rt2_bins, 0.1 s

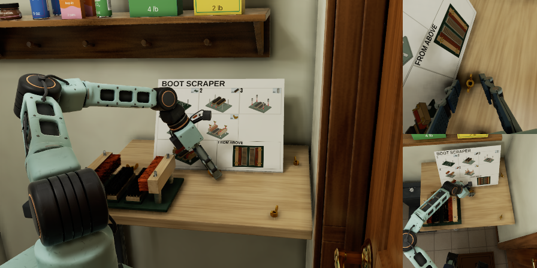R 658 114 848, 39 -32 -87, -63 -78 0, 47. Base. Camera -364 -527 1414, 78 52 -35, 54 -84 -5

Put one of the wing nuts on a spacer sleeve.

0 128 128 128 128 127 128 169 128 128 128
